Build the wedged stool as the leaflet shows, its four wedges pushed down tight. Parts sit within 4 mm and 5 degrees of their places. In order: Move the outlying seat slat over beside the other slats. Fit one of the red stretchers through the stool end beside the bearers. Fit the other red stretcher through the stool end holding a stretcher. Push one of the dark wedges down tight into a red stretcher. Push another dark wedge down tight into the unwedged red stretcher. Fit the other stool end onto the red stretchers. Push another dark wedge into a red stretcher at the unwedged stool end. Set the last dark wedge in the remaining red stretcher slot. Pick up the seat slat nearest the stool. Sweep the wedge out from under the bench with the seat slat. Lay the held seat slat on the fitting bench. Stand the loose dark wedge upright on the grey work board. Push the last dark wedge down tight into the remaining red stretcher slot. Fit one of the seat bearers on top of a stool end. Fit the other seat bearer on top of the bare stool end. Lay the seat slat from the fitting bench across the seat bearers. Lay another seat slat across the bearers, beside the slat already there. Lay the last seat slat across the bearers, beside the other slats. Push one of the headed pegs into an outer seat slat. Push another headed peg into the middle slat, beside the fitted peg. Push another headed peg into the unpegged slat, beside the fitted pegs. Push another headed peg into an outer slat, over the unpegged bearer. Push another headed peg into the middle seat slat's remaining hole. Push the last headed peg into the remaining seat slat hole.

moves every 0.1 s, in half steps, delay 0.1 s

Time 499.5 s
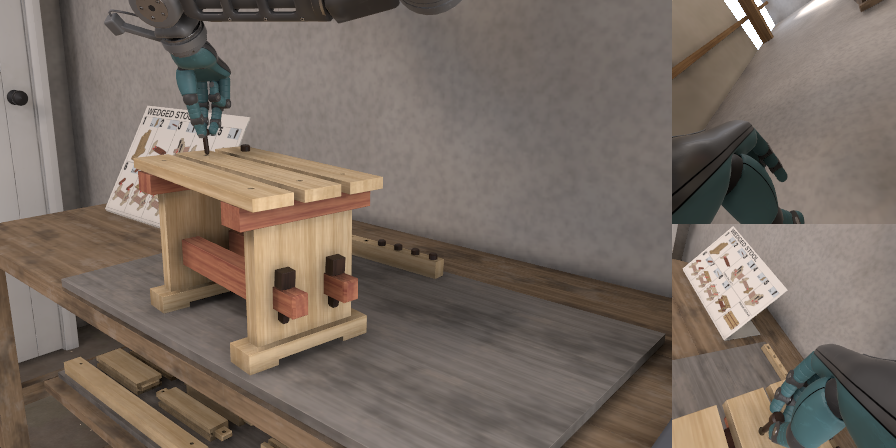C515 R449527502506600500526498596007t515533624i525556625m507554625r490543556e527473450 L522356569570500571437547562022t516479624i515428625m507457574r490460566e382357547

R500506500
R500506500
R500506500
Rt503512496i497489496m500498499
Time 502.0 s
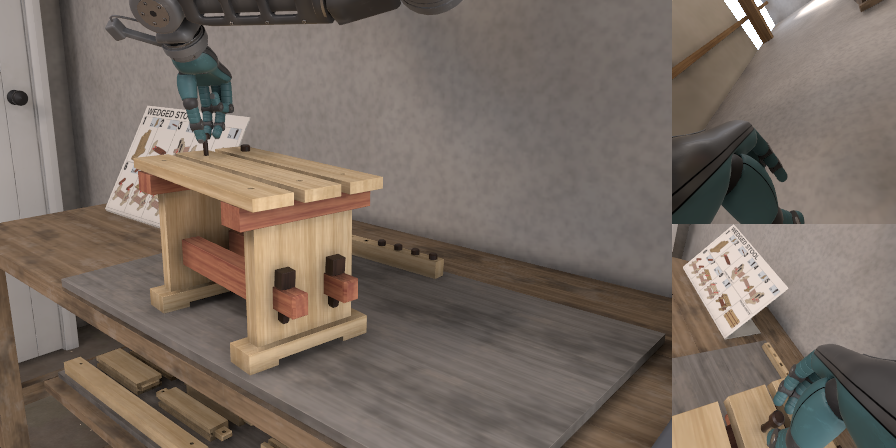C515 R449528502506600500526498596023t515527624i524566625m507566625r490540565e528473450 L522356569570500571437547562022t516479624i515428625m507457574r490460566e382357547

R496480500
R498482498t500505500i500496500m500495500
R498488498
R500494500t500505500i500496500m500495500
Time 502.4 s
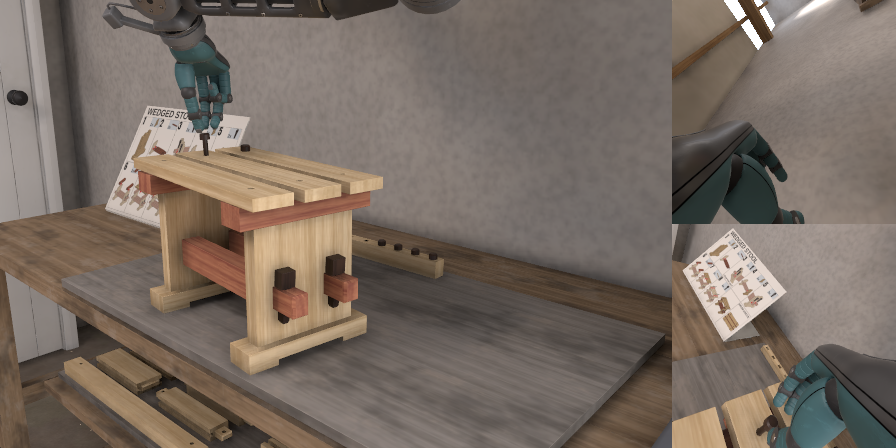C515 R449524502506600500526498596017t515531624i524563625m507562625r490540566e527472449 L522356569570500571437547562022t516479624i515428625m507457574r490460566e382357547

Rt500505500i500495500m500495500
Rt500504500m500495500
R500500500t500504500i500495500m500495500
Rt500505500i500495500m500495500
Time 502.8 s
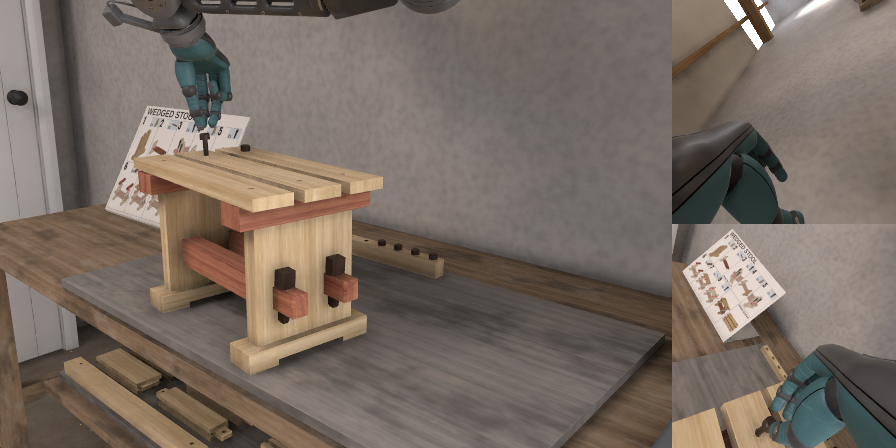C515 R449524502506600500526498596006t515536624i524558625m507557625r490540566e527472449 L522356569570500571437547562022t516479624i515428625m507457574r490460566e382358547

Rt500505500i500495500m500495500
Rt500505500i500495500m500495500
R500502500t500502500i500498500m499499500
R498506500t500506498i499497499m499497499r500500499
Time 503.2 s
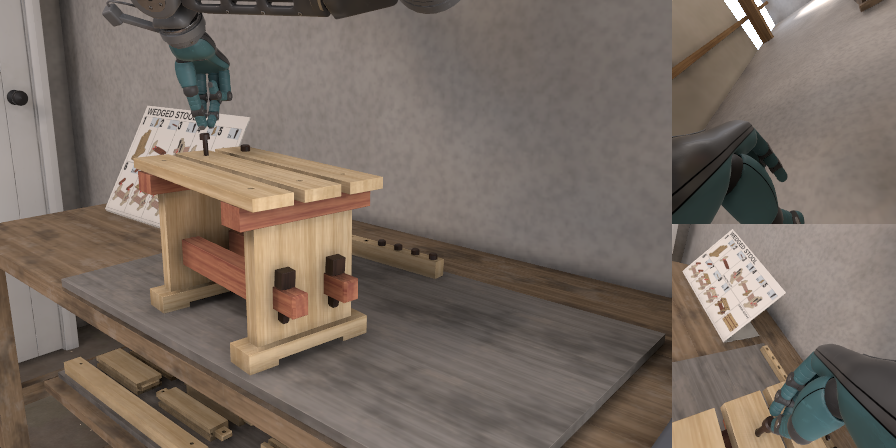C515 R449524502506600500526498596000t515541625i524553626m507552626r490540566e527472449 L522356569570500571437547562022t516479624i515428625m507457574r490460566e382357547

R498510500t501511496i499495498m499494497r500500497
R498512500t501515494i498493497m500492496
R500512500t501505498i500497499m500497499r500500497e502502508
R500512500t500502500i500498500m500499500r500500497
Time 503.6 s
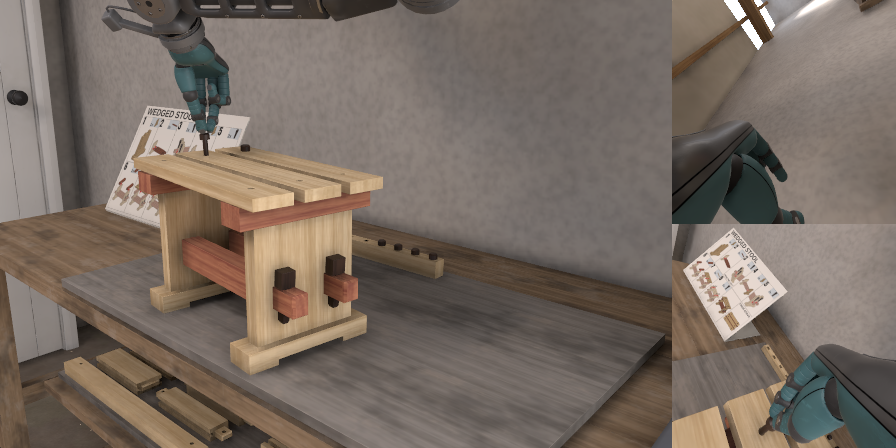C515 R448526502506600500526498596000t515544623i523551625m507550625r490540563e527472450 L522356569570500571437547562022t516479624i515428625m507457574r490460566e382357547

R502514500t501507498i499496499m499496499
R504516500t501513495i498494497m499494497r500500497
R504518500t501514495i498493497r500501497
R504518502
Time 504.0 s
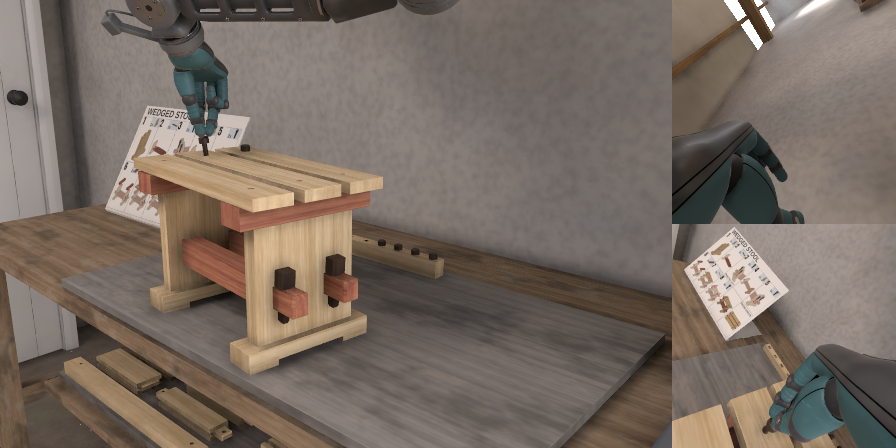C515 R448528502505600500526498596000t515544624i523551625m506549625r490541559e527473451 L522356569570500571437547562022t516479624i515428625m507457574r490460566e382357547

R504518500r500501498
R504518500r500501498
R504516498
R504512500m500494497r500501499
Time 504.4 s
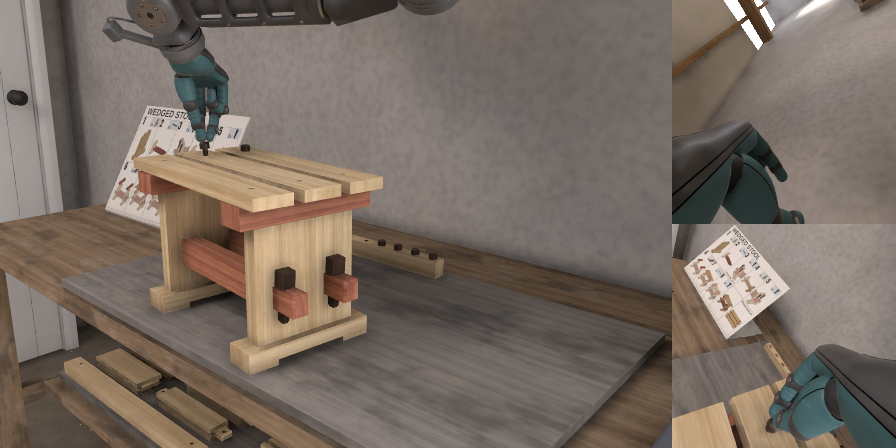C515 R448530502505600501527498596000t515545624i524552625m506549625r490542557e527473451 L522356569570500571437547562022t516479624i515428625m507457574r490460566e382357547

hold
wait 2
R504510498
R504514498
R504518498
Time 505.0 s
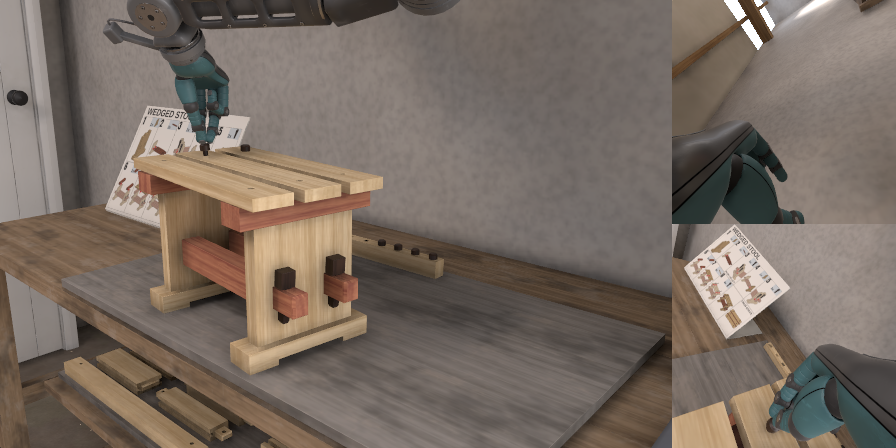C515 R448530502505600501527498596000t516545624i524552625m506550625r490543556e527473451 L522356569570500571437547562022t516479624i515428625m507457574r490460566e382357547

R502518500
R502516500
R502516498
hold
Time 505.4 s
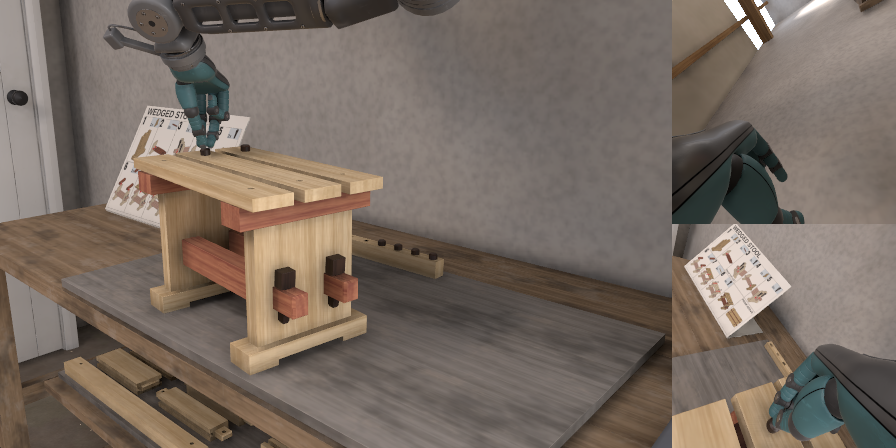C515 R448532502505600501527498596000t515545624i524552625m506550625r490543556e527473451 L522356569570500571437547562022t516479624i515428625m507457574r490460566e382357547

hold
R502488498
R506466502500502500500m499494497
R528452518500506502500t500504498i499499499m500500499r500500502
R556458536500512500500t500491500i501509500m500511500r500499505e538496504
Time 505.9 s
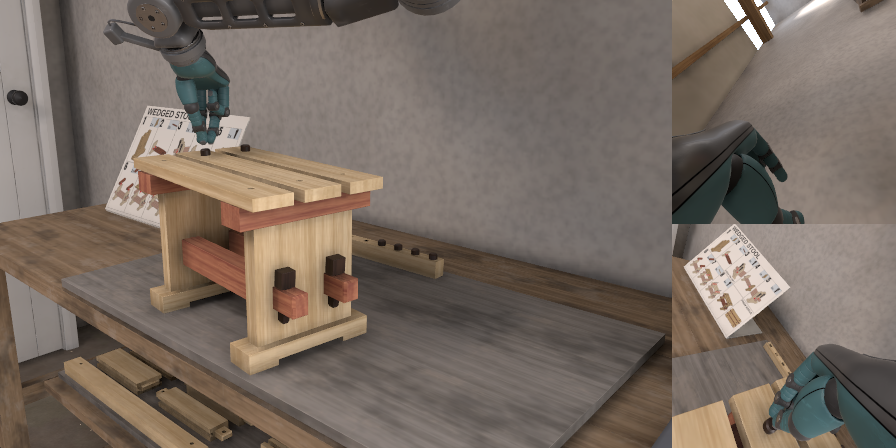C515 R449527503505600500527498596000t516545624i524552625m506549625r490543556e528472450 L522356569570500571437547562022t516479624i515428625m507457574r490460566e382357547

R582476549500516500500t499481500i500514500m501518500r500499505e550496510
R592492555500518500500t499481501i501516501m500517501r500499506e556494510
R598504555498518498500i500510500r500499505e556492510
R596510555498518498500r500499504
